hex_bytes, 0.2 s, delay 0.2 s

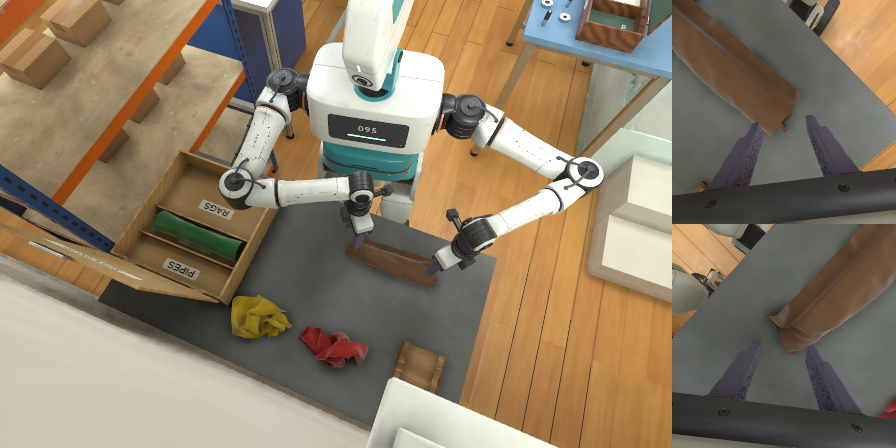R 32 1104 455, -5 100 -7, 28 -6 -96, 60. L 282 1104 352, -11 99 2, 87 9 48, 60. Base. Camera 1983, -2 91 41, 100 2 0

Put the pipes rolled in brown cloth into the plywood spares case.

7F782E7DD8278429987957F87D27D480F86864578E800800800
